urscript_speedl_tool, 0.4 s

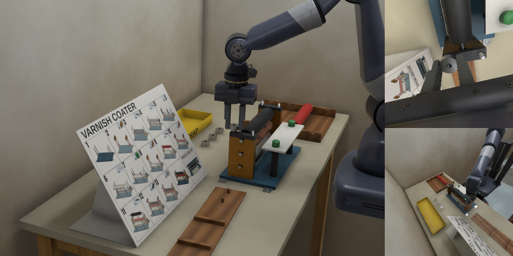R 128 540 1400, 0 100 -1, 95 0 -32, 27. Base. Camera 705, 1 37 93, 100 -2 0

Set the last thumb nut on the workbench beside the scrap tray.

speedl(in_tool([0.000, 0.000, -0.001, 0.00, 0.01, -2.14]), a=5)
rq_move(255)
set_base([0.000, 0.000, 0.000])
